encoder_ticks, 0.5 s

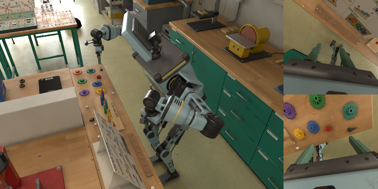R joints 85 102 -44 115 -76 96 -150, 344 -512 165, 5 5 -100, -22 -97 -6, 110. L joints 147 83 -94 128 -71 107 -114, 345 383 195, 0 0 -100, 31 -95 0, 60. Torso joints 399. Base. Camera 777 1168 1131, -34 -71 -62, -90 44 -1
3011,3210,1548,3360,1181,3139,340,110,3718,2991,975,3500,1238,3268,747,60,399,0,0,2048

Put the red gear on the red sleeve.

3166,3147,1350,3374,1105,3139,307,110,3717,2991,974,3500,1238,3268,747,60,399,0,0,2048
